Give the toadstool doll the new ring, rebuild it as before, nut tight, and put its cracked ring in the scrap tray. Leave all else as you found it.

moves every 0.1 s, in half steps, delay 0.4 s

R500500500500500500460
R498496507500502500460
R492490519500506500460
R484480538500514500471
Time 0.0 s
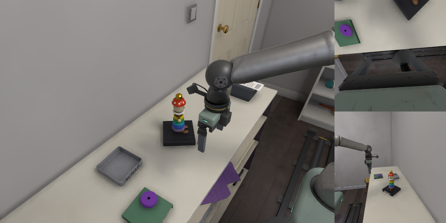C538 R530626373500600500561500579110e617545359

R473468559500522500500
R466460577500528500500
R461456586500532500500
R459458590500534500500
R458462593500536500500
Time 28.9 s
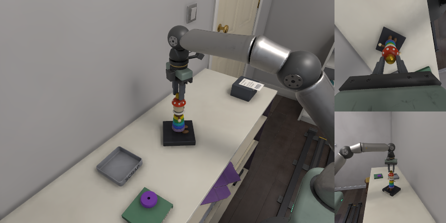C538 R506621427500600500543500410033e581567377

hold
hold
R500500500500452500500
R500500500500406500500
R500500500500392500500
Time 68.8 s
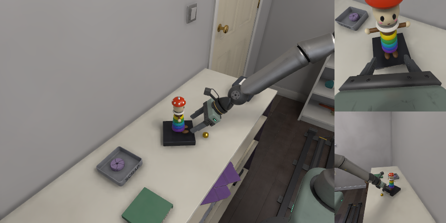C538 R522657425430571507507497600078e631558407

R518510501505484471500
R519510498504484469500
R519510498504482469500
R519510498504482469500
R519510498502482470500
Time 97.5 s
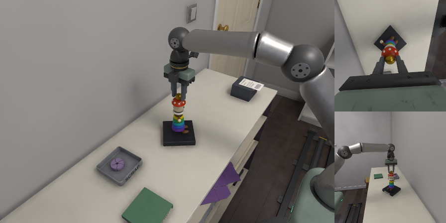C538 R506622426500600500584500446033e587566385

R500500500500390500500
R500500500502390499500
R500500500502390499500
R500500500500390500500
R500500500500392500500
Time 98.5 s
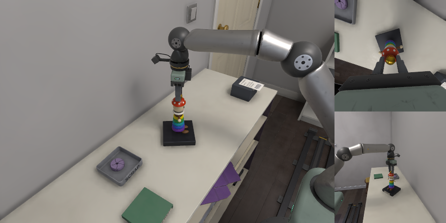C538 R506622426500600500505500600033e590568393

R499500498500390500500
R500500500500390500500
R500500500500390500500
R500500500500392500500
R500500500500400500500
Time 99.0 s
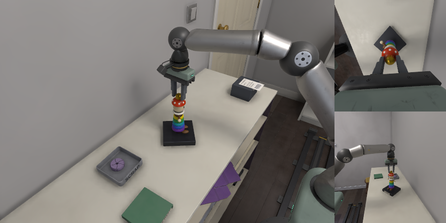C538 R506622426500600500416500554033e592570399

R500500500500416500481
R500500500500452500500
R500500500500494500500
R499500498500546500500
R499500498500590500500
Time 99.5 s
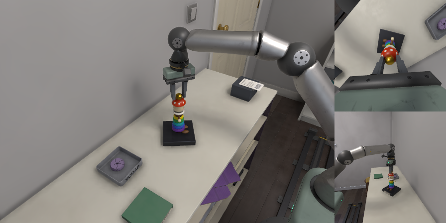C538 R506622426500600500409500458033e593572403

R499500498500608500500e499490488
R499500498500610500500
R499500498500608500500
R499500498500608500500
R499500498500610500500
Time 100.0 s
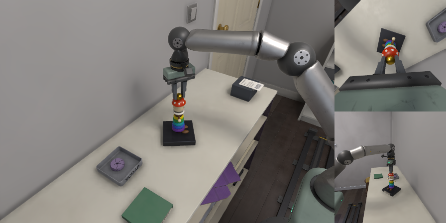C538 R506622427500600500404500470025e593572402

R499500498500610500500
R499500498500608500500
R499500498500608500500
R499500498500610500500
R499500498500610500500
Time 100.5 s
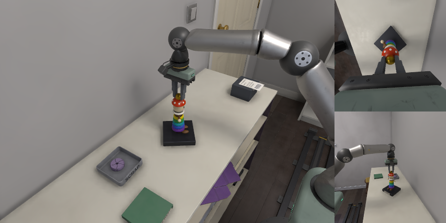C538 R506622427500600500426500567025e592569398

R499500498500610500500
R499500498500608500500e494500489
R499500498500608500500
R499500498500610500500
R499502498500610500500
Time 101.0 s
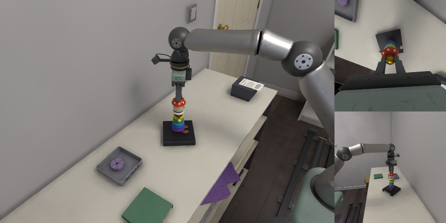C538 R506622427500600500521500598025e590567393

R499502498500610500500
R499502498500610500500
R499502498500608500500
R499502498500608500500
R498502501500610500500
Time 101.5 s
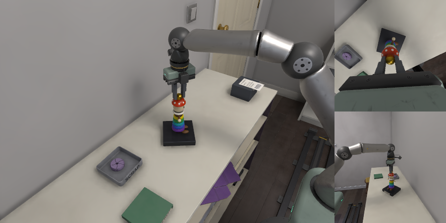C538 R506622427500600500595500532025e588566389

R500502500500612500500
R500502500500604500500
R500500500500568500500
hold
hold
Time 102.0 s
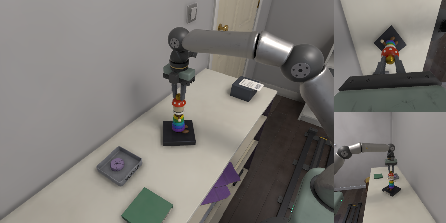C538 R506622426500600500576500435025e586566384

hold
R500500500500508500500
R500500500500516500500
R500500500500514500500
hold
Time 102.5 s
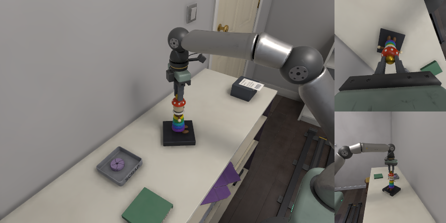C538 R506622426500600500536500407025e585566382

hold
R502500499500502500525
hold
R500500500
hold
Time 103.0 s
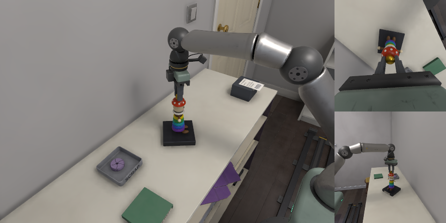C538 R506622427500600500529500404025e584566382

hold
R500490500
R500478500
R500456500
R500440500
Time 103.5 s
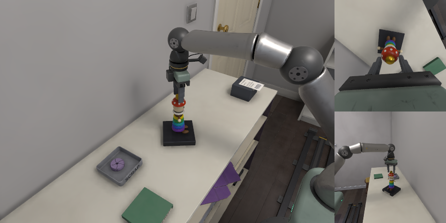C538 R506622426500600500528500404050e584566382

R500432500
R500434500
R500450500
R500472500
R500488500
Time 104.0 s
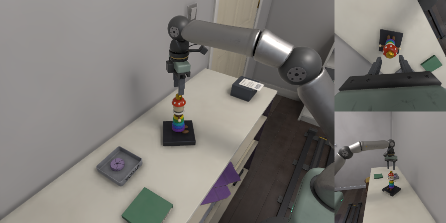C538 R506612426500600500528500404050e584567382

hold
hold
R500500500
hold
hold
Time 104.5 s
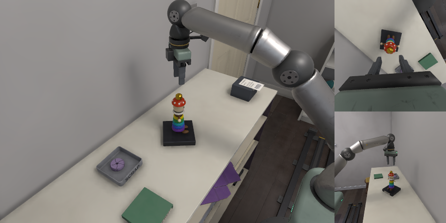C538 R506602426500600500528500404050e581570384

hold
hold
hold
hold
hold
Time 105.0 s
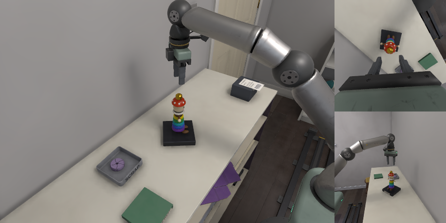C538 R506602426500600500528500404050e581570384

hold
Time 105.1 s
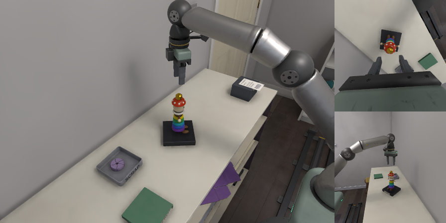C538 R506602426500600500528500404050e581570384

hold
hold
hold
hold
hold
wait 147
done
